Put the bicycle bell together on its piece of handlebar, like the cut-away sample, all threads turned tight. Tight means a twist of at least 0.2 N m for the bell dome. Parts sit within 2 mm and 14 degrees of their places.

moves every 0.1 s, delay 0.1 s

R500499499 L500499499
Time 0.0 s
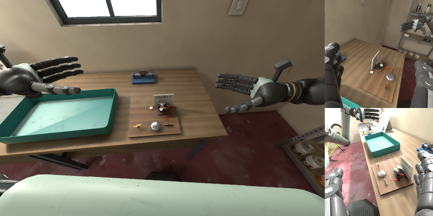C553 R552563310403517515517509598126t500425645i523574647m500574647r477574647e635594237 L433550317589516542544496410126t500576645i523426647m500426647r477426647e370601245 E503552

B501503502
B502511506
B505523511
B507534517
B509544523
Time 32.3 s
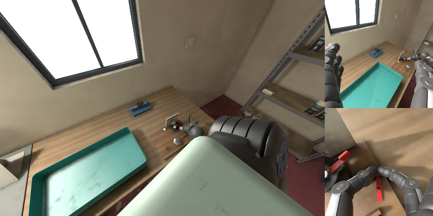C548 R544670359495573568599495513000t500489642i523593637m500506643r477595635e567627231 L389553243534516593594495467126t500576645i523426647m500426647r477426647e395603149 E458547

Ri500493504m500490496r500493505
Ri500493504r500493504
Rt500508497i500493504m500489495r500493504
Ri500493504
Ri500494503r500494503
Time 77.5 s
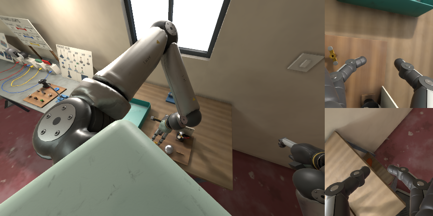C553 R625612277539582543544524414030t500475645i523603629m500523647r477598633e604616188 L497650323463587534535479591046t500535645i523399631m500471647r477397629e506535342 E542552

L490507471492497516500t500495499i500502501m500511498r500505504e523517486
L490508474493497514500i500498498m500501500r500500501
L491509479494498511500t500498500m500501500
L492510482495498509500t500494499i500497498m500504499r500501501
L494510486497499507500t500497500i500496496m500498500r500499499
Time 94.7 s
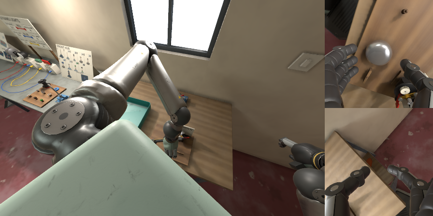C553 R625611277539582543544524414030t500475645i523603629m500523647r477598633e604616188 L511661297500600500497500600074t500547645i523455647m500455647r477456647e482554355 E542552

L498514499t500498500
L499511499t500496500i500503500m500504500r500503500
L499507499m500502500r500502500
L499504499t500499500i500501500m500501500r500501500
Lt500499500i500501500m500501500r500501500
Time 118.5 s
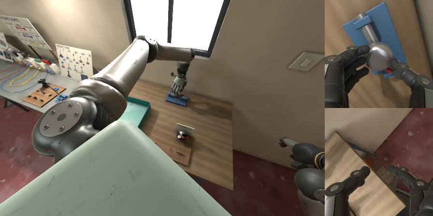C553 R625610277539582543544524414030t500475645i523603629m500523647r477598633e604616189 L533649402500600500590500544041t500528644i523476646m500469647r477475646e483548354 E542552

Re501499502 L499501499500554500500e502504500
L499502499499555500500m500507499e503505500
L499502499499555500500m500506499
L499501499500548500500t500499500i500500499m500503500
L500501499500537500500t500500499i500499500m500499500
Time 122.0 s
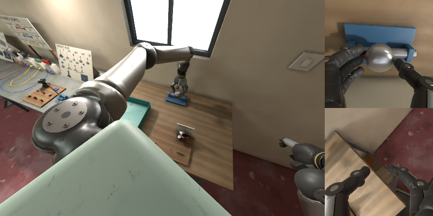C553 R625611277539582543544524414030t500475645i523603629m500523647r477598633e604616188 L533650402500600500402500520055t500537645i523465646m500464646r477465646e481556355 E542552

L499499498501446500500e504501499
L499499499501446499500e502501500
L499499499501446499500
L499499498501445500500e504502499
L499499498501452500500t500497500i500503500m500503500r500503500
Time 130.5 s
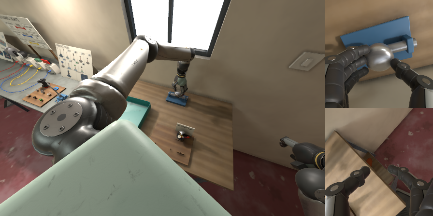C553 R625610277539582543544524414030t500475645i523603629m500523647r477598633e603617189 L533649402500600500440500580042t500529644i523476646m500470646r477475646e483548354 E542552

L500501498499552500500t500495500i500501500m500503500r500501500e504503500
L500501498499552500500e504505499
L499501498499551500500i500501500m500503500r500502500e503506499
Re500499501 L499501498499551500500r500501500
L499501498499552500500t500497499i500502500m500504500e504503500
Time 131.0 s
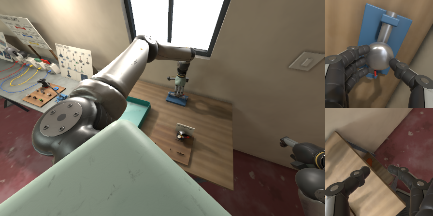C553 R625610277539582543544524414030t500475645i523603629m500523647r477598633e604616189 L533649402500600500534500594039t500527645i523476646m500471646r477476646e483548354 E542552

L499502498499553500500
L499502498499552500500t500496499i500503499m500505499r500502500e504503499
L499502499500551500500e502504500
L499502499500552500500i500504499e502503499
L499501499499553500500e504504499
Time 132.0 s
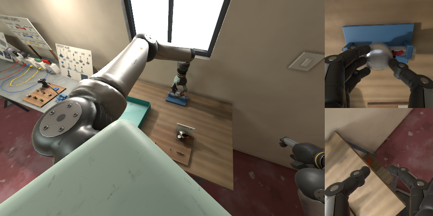C553 R625610277539582543544524414030t500475645i523603629m500523647r477598633e604616189 L533649402500600500582500443038t500526644i523477646m500470647r477478646e483548355 E542552

L500501499500507500500t500501500i500498500m500499500r500498500
L500501499t500502500i500498500m500498500r500498500
Lt500506500i500495500m500494500r500493500
L499501499t500512501i500490500m500490500r500486500
Lt500516500i500488500m500486499r500486500
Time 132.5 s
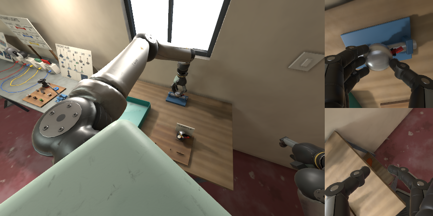C553 R625610277539582543544524414030t500475645i523603629m500523647r477598633e604616188 L533649402500600500576500435045t500529644i523473646m500467647r477473646e483547354 E542552

Lt500515500m500491500
Lt500506500m500498500r500496500
L499498499500492500500t500500501m500503500
L499499499500480500500m500504500
L499499498501466500500t500498500m500504500
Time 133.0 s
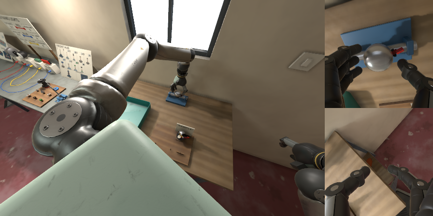C553 R625610277539582543544524414030t500475645i523603629m500523647r477598633e604616188 L533650402500600500582500443066t500542645i523462646m500459646r477462646e483548354 E542552

L499500498501453500500
L499499498501447500500
L498499498500446500500
L499499499500446500500
L499500499501446500500
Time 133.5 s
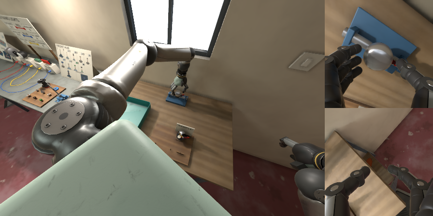C553 R625610277539582543544524414030t500475645i523603629m500523647r477598633e604616188 L533650402500600500595500531062t500540645i523462646m500461646r477462646e482554354 E542552

L500499498501446500500e503507498
L499499498501446500500e504501499
L499499498501446500500
L500498498501446500500e505502499
L499499499501454500500
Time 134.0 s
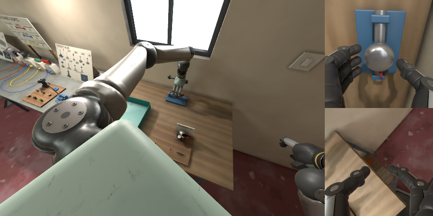C553 R625610277539582543544524414030t500475645i523603629m500523647r477598633e604616188 L533650402500600500522500598061t500540645i523462646m500461646r477462646e481555355 E542552

L500499499501466500500e505498498
L498502498500479500500
L499505498
L499505499
L500502499500500500500
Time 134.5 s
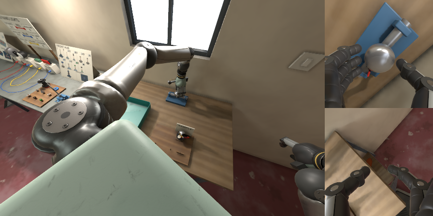C553 R625610277539582543544524414030t500475645i523603629m500523647r477598633e604616188 L533651402500600500478500597061t500540645i523462646m500461646r477462646e482556354 E542552

hold
L498499498
hold
Lt500499500i500501500r500501500
Lt500496500i500504500m500504500r500504500
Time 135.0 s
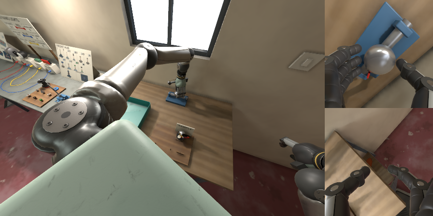C553 R625610277539582543544524414030t500475645i523603629m500523647r477598633e604616188 L533652402500600499478500597061t500540645i523462646m500461646r477462646e482556354 E542552

Lt500495500i500505500m500505500r500505500
Lt500495500i500505500m500505500
Lt500495500i500505500m500505500r500505500
Lt500501500i500505500m500501500r500505500
Lt500501500i500505500
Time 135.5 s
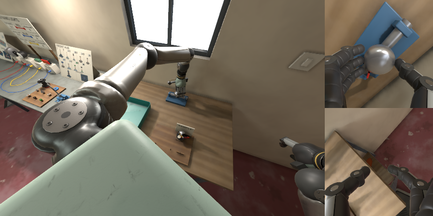C553 R625610277539582543544524414030t500475645i523603629m500523647r477598633e604616188 L533652402500600500478500597054t500537645i523469647m500466647r477468646e482556354 E542552

Li500505500r500505500
Li500505500r500504500
Li500505500r500504500
Li500505500r500504500
Li500499500r500504500
Li500499500r500504500
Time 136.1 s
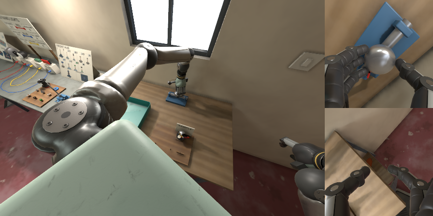C553 R625610277539582543544524414030t500475645i523603629m500523647r477598633e604616188 L533652402500600499478501597055t500538645i523473647m500465647r477476646e482556354 E542552

Lr500504500
Lt500494500i500505499m500503500r500502500
Lt500486498i500509498m500507499r500506499
Lt500478495i500512497m500511498r500510497
L499499499500507500500t500478495m500511498r500511497
L499499499500516500500t500477494i500513497m500513498r500512496
L500499498500521500500
L500499498500522500500
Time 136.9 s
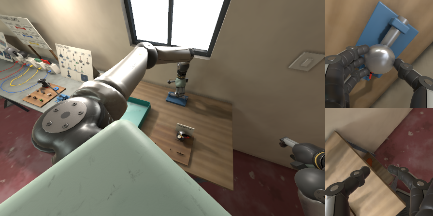C553 R625610277539582543544524414030t500475645i523603629m500523647r477598633e604616188 L533651402500600500498500600050t500535645i523475647m500467647r477477646e482555354 E542552

L500499499500522500500
L500499499500522500500
L500500499500522500500
L500500499499522500500
L500499499499522500500
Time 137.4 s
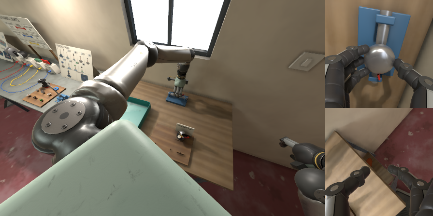C553 R625610277539582543544524414030t500475645i523603629m500523647r477598633e604616189 L533651402499600500539501592050t500534644i523475647m500467647r477477646e483553354 E542552

L500499499500522499500
L500500499500522499500
L500500499500522500500
L500499499500522500500
L500499499500522500500
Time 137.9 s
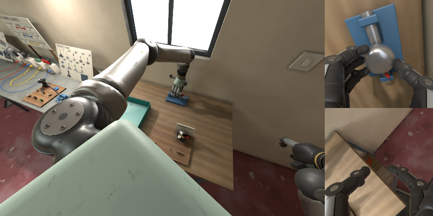C553 R625610277539582543544524414030t500475645i523603629m500523647r477598633e604616189 L533651402500600500574500568050t500534644i523475647m500467647r477477646e483551354 E542552

L500500499500522500500
L500500499499522500500e506503497
L500499499499515500500t500480495i500514496m500514497
L500500499500506500500
hold
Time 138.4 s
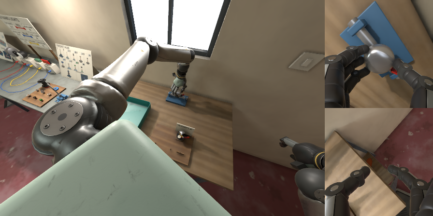C553 R625610277539582543544524414030t500475645i523603629m500523647r477598633e604616189 L533651402500600500591501542050t500534644i523475647m500467647r477477646e483550354 E542552

hold
L499499499500500500500
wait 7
Lt500482496i500511497m500512498r500510498
Lt500493499i500505499m500505499r500504499
Lt500501500i500499500m500499500r500499500
hold
Li500499500m500499500
Lt500501500m500499500r500499500
Lt500502500i500498500m500498500r500498500
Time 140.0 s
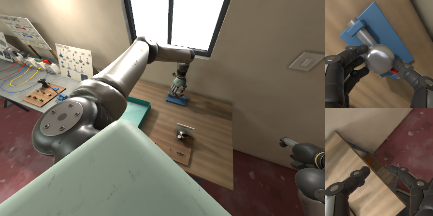C553 R625610277539582543544524414030t500475645i523603629m500523647r477598633e604616188 L533651402500600500591501542054t500537645i523473647m500465647r477475646e483550354 E542552

Lt500506500i500493500m500494500r500492500
Lt500507500i500488499m500495500r500487500
Lt500505500m500497500r500488500
Lt500501500i500494500m500501500r500493500
Lt500498500i500499500
hold
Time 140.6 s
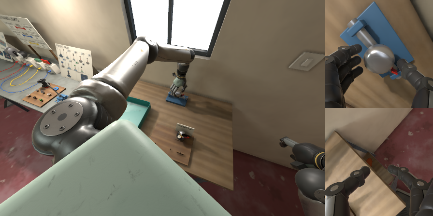C553 R625610277539582543544524414030t500475645i523603629m500523647r477598633e604616188 L533651402499600500591501542064t500542645i523462647m500461647r477463647e483550354 E542552

L500499499500490500500
L500499499500478500500t500498500
L500500498501469500500
L499500498501463500500
L499499499501460500500
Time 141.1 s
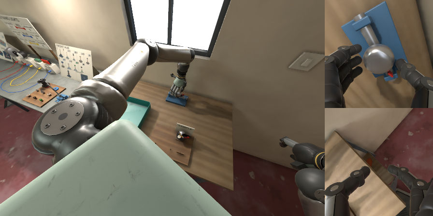C553 R625610277539582543544524414030t500475645i523603629m500523647r477598633e604616188 L533651402500600500570500572061t500540645i523462647m500462647r477462647e482553354 E542552

L499499499501459500500
L499499498500459500500
L499499498500460500500
L500499498501464500500
L499499499501469500500
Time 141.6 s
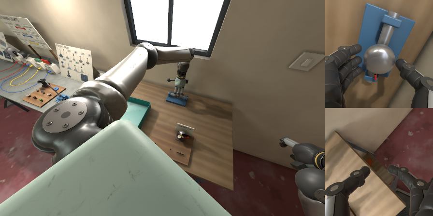C553 R625610277539582543544524414030t500475645i523603629m500523647r477598633e604616188 L533651402500600500500500600060t500539645i523462647m500462647r477462647e482557354 E542552

L499499499500481500500
L499499498
hold
hold
Lt500499500i500501500m500501500r500501500
Lt500496500i500505500m500505500r500505500
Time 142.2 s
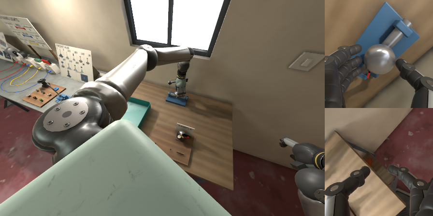C553 R625610277539582543544524414030t500475645i523603629m500523647r477598633e604616188 L533651402500600499478501597060t500539645i523463647m500462647r477463647e482558354 E542552

Lt500495500
Lt500495500i500505500m500505500r500505500
Lt500501500i500505500m500505500r500505500
Li500505500m500501500r500505500
L499499498i500505500r500505500
Li500505500r500505500
Li500505500r500505500
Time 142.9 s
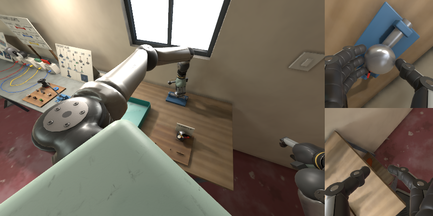C553 R625610277539582543544524414030t500475645i523603629m500523647r477598633e604616188 L533651402500600499478501597056t500539645i523471647m500466647r477471647e482558354 E542552

Li500505500r500505500
Li500505500r500505500
Lt500498500i500501500m500502500r500501500
Lt500489499i500505499m500506499r500504499
Lt500481496i500509497m500510498r500508497
Lt500477494i500512496m500512497r500511496
L499499499500507500500t500479495
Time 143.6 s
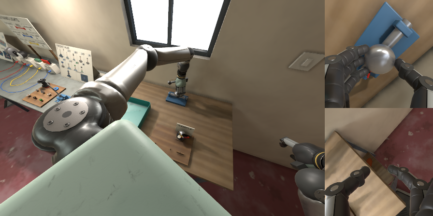C553 R625610277539582543544524414030t500475645i523603629m500523647r477598633e604616188 L533651402500600499478501597051t500536644i523475647m500467647r477477646e482558354 E542552

L499499498500517500500t500478494i500513496m500514497r500511497
L499499498500522500500t500479495
L499499499500522500500
L499499499500522500500
L499499499500522500500
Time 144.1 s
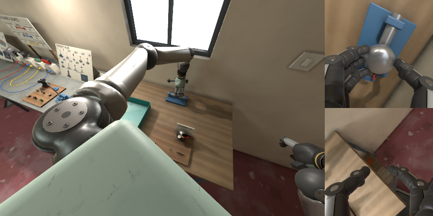C553 R625610277539582543544524414030t500475645i523603629m500523647r477598633e604616188 L533651402499600500515500599051t500535644i523476646m500467647r477477646e482556354 E542552

L500499499500522500500
L500499499500522500500
L500499499499523500500
L500499499499522500500
L500499499500522500500
